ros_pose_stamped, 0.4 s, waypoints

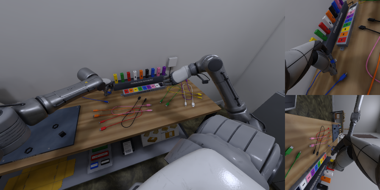R 415 -500 185, 74 -4 -67, 6 100 0, 15, tips 15 29 134, 16 72 135, 7 47 80, -11 44 72. L 700 -240 57, 10 3 -99, -39 92 -1, 2, tips 18 -38 122, 19 -65 123, 7 -48 68, -11 -45 61. Base. Head -40 42. Camera 118 -58 554, 56 -48 -68, -65 -76 0
right_pose: {position: {x: 0.4152, y: -0.5000, z: 0.1851}, orientation: {x: 0.028, y: 0.913, z: -0.010, w: 0.407}}
right_gripper: {position: 0.0147}
right_thumb: {thumb_x: 0.0149, thumb_y: 0.0285, thumb_z: 0.1341}
right_index: {index_x: 0.0164, index_y: 0.0718, index_z: 0.1353}
right_middle: {middle_x: 0.0068, middle_y: 0.0471, middle_z: 0.0802}
right_ring: {ring_x: -0.0108, ring_y: 0.0436, ring_z: 0.0715}
left_pose: {position: {x: 0.7000, y: -0.2396, z: 0.0573}, orientation: {x: -0.201, y: 0.978, z: 0.007, w: 0.050}}
left_gripper: {position: 0.0024}
left_thumb: {thumb_x: 0.0176, thumb_y: -0.0379, thumb_z: 0.1221}
left_index: {index_x: 0.0185, index_y: -0.0654, index_z: 0.1227}
left_middle: {middle_x: 0.0069, middle_y: -0.0476, middle_z: 0.0684}
left_ring: {ring_x: -0.0108, ring_y: -0.0454, ring_z: 0.0609}
base: {forward: 0.0000, left: 0.0000, turn_left: 0.000}
head: {pan: -0.705, tilt: 0.737}

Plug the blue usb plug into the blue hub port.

right_pose: {position: {x: 0.4149, y: -0.4997, z: 0.1851}, orientation: {x: 0.028, y: 0.913, z: -0.010, w: 0.407}}
right_gripper: {position: 0.0149}
right_thumb: {thumb_x: 0.0152, thumb_y: 0.0283, thumb_z: 0.1341}
right_index: {index_x: 0.0165, index_y: 0.0727, index_z: 0.1354}
right_middle: {middle_x: 0.0064, middle_y: 0.0468, middle_z: 0.0805}
right_ring: {ring_x: -0.0109, ring_y: 0.0434, ring_z: 0.0720}
left_pose: {position: {x: 0.6855, y: -0.2369, z: 0.0751}, orientation: {x: -0.065, y: 0.990, z: 0.006, w: 0.126}}
left_gripper: {position: 0.0008}
left_thumb: {thumb_x: 0.0186, thumb_y: -0.0528, thumb_z: 0.1169}
left_index: {index_x: 0.0206, index_y: -0.0520, index_z: 0.1167}
left_middle: {middle_x: 0.0069, middle_y: -0.0486, middle_z: 0.0679}
left_ring: {ring_x: -0.0108, ring_y: -0.0464, ring_z: 0.0604}
